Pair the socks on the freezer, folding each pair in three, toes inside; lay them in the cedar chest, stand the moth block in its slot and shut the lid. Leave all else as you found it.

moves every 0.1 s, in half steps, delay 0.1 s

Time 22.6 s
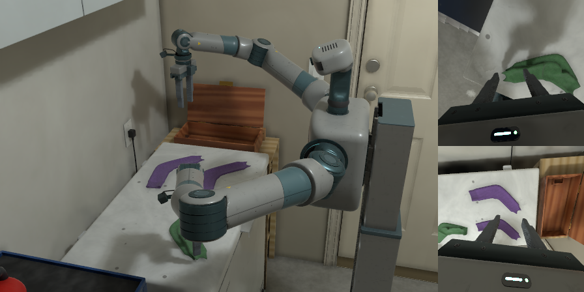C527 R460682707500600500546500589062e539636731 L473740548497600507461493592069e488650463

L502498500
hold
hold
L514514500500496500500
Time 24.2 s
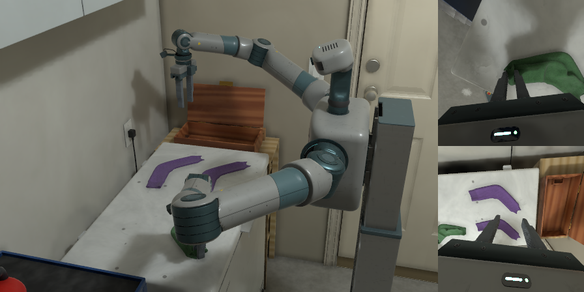C527 R460682707500600500546500589062e539636731 L477750551497600506455493589030e484655467

L494508513500500500490
L500508502500500498495
L502508500500500500490
L502508498500500500494
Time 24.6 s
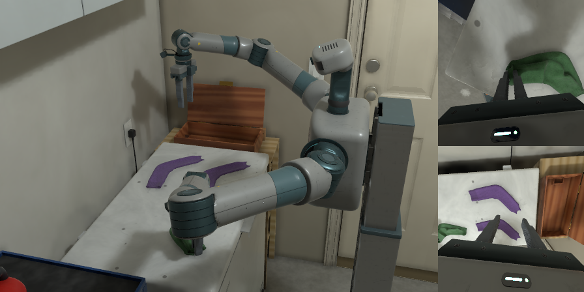C527 R460682707500600500546500589062e539636731 L475750554496600507455492589004e482654470

L502504500498500498500
L499478506487506492500
L493448517474514488500
L485426535463522484500
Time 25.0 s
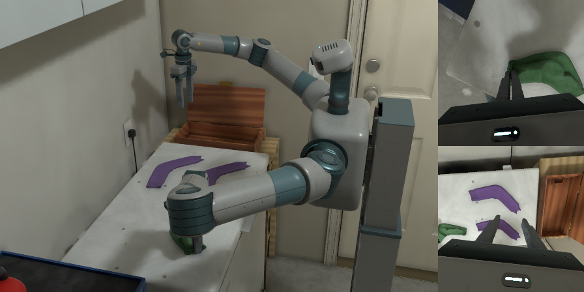C527 R460682707500600500546500589062e539636731 L475749554498600504456496590005e481653471

L482420552459524484495
L478434566457526485500e434434677
L474452575457526485500e440450690
L471478582455526487500
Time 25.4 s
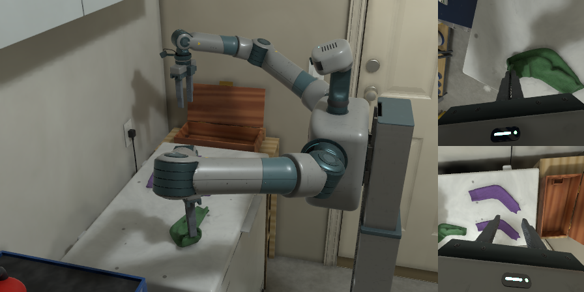C527 R460682707500600500546500589062e539636731 L472738563506598481469520593004e471642492

L470504580453528487500
L477536569452528490500
L482556554452528494500
L491548532465522498500
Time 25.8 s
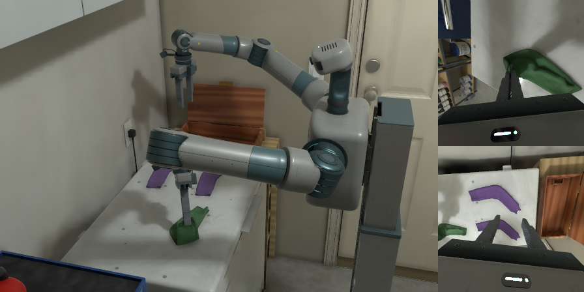C527 R460682707500600500546500589062e539636731 L467739575508589454486546588004e463640525

L496528515
hold
hold
hold
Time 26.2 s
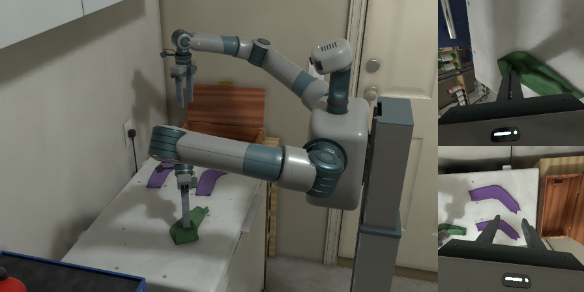C527 R460682707500600500546500589062e539636731 L466744578505583444492556582003e462646542

hold
hold
hold
L499500496
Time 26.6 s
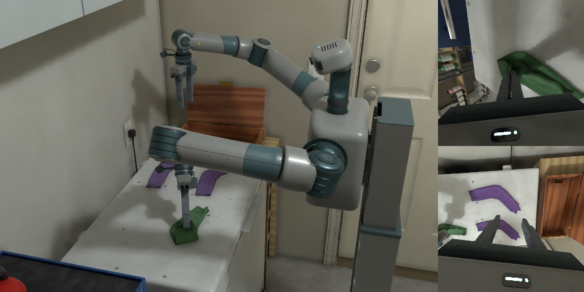C527 R460683707500600500546500589062e539636731 L466744578505583444493556582003e462646542

hold
hold
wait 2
L502498498500500500521
hold
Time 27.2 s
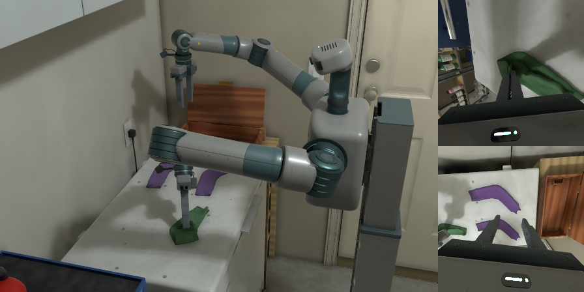C527 R460682707500600500546500589062e539636731 L466744578505583444492556582003e462646542

hold
hold
L500496514500500500504
L497494545
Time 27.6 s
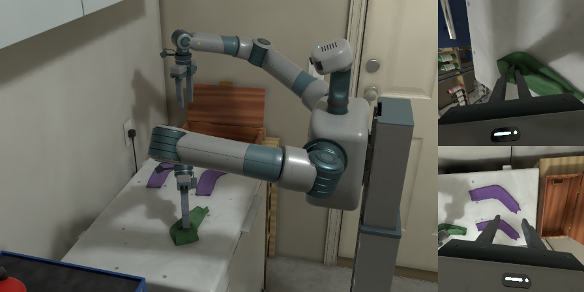C527 R460682707500600500546500589062e539636731 L466744578505583444492556582024e462646542

L495480570508500501517
L495458582523502502500
L503448581539514502509e507460481
L518452576549532500500
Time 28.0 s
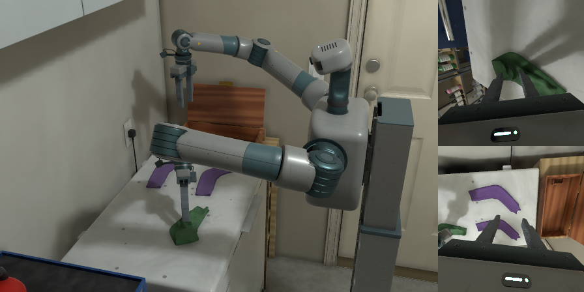C527 R460683707500600500546500589062e539636731 L465742587505585447493553584045e462645547

L532466574550550498505
L543480576550562494500
L549500577545568491505
L553518576542570487500
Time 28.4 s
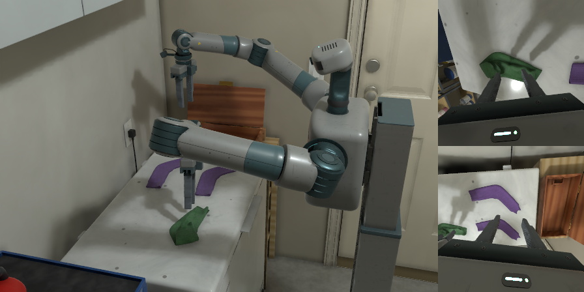C527 R460682707500600500546500589062e539636731 L469735600496596471514529595059e463640540

L544528562535558488500
L528524538521536493500
L515516516
hold
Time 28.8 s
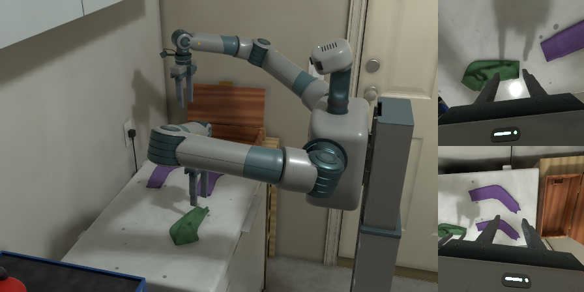C527 R460683707500600500546500589062e539636731 L476739611496600492546509588064e462645537

L504502499502502500500
hold
hold
hold
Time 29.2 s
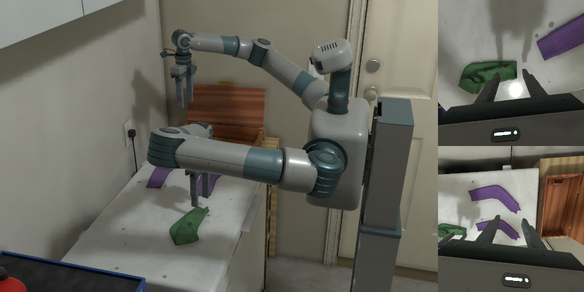C527 R460682707500600500546500589062e539636731 L476740611496600494549507587064e461646536

L501526494500504500500e498512502
L503550491500508500500
L502564489500508500500
L503558491500506500500
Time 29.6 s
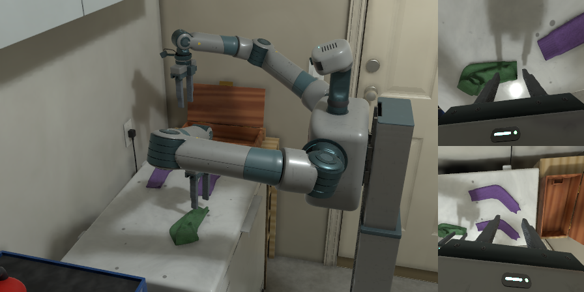C527 R460683707500600500546500589062e539636731 L476743611496600494550507586064e461648537

L501538496
L501520496500502500475
L496508487
L488508476500500500460
